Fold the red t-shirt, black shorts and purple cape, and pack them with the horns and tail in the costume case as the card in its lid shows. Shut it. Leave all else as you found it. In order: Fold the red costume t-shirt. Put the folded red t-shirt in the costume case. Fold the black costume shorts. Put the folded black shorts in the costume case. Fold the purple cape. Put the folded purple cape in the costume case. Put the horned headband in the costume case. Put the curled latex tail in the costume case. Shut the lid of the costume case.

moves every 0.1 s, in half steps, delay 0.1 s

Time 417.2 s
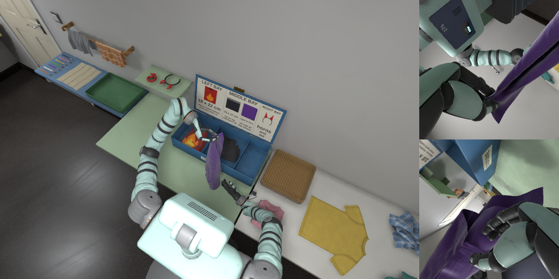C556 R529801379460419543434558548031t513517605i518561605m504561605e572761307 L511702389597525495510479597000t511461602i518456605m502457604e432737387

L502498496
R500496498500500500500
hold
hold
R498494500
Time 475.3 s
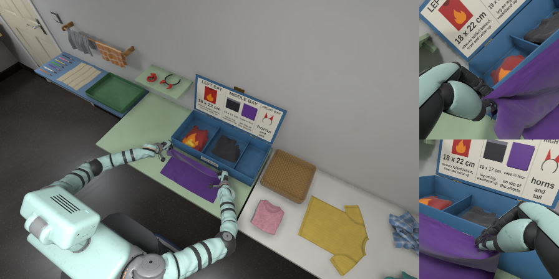C556 R517808392460579547550476583000t512538605i519541605m503537605e518745289 L444808436519597515450523416000t508459602i518458604m502455605e357760381

R478520468510500495500 L480522468511500493500
R478520470511500493500 L480522468511500493500
R478520470511500493500 L480522470511500493500
R480522472508500495500e490532473 L482524473510500495500
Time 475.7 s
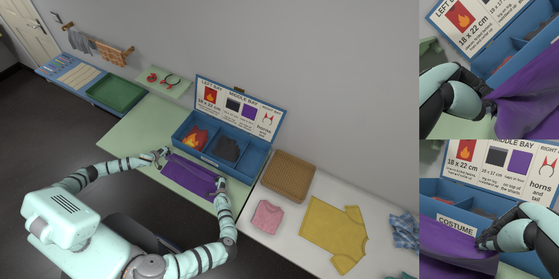C556 R513813386463577553549468581000t512538605i519541605m503537605e519747284 L441813430525594523452532419000t508459602i518458604m502455605e350767376

R482524473508500495500e488534475 L482526475510500495500
R482524473511500493500 L484526475508500495500
R482526475510500495500 L484528475508500495500
R484526475508500495500 L484528475508500495500
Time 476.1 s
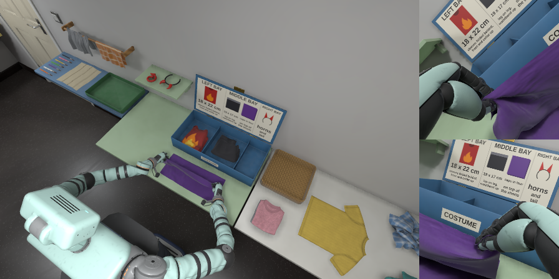C556 R510820380467574558548460578000t512538605i519540605m503537605e517753278 L437819424528591530453540421000t508459602i518458604m502455605e346773369

R484528475508500495500 L484528475508500495500
R484530477508500495500 L486530477508500495500
R486530479508498495500 L486530479508500495500
R488530479506500494500 L486532479506500494500
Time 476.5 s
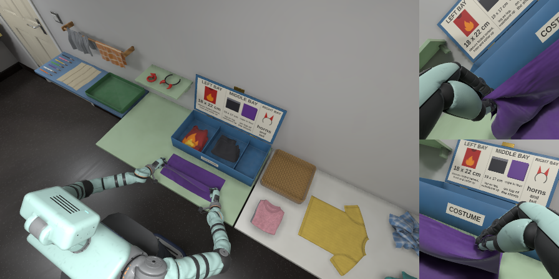C556 R506826376470571563546453575000t512538605i519540605m503537605e514759275 L434826419532588535455547424000t508459602i518459604m502455605e343778360

R487530481506500496500 L487532481506500494500
R489532481504500496500 L489532483506500496500
R489532485504500496500 L489532485506500496500
R493526487 L491526489
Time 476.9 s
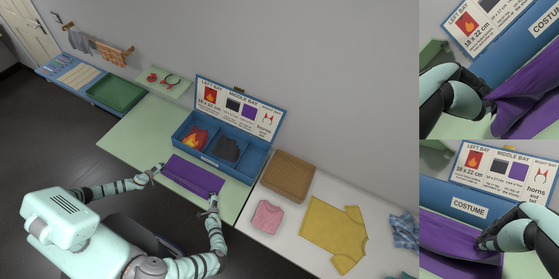C556 R504835371471569566544448573000t512538605i519540605m503537605e509765276 L432835415535585540456552427000t508459602i518459604m502455605e344784351

R495518492502500498500 L495518492502500498500
R496508496 L496508494
R498500498
hold
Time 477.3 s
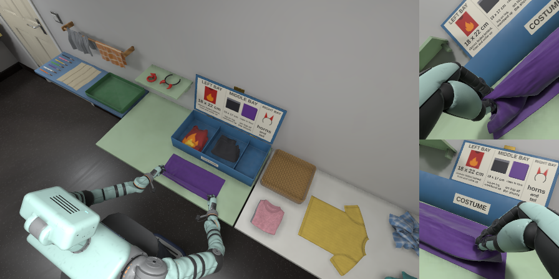C556 R503838370472569567544447573000t512538605i519540605m503537605e507767276 L431838414535584541457553427000t508459602i518459604m502455605e344785349

hold
hold
hold
R500498500
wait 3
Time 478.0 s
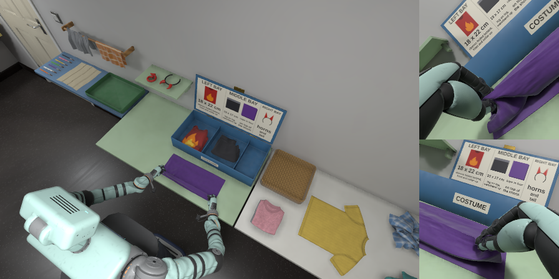C556 R504838371472569567544447573000t512538605i519540605m503537605e507767277 L431838414535584541457553427000t508459602i518459604m502455605e344785349

R502486502 L502486504e497494516
R506474506498502498500 L503472508498500502500e494490524
R509462515496502498500 L507460515e494486528
R511450519494502500500 L510452521496500502500
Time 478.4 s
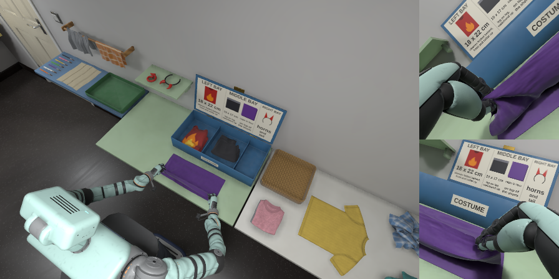C556 R505835372473570566544448573000t512538605i519540605m503537605e508766276 L432834415535585540456552427000t508459602i518459604m502455605e344784351

R512448521494502500500e523474494 L512450523496500504500
R514450521494502498500e520476500 L514450523496500504500
R514450525494502500500 L514452525496500504500
R514452525494502502500 L516454527496500504500
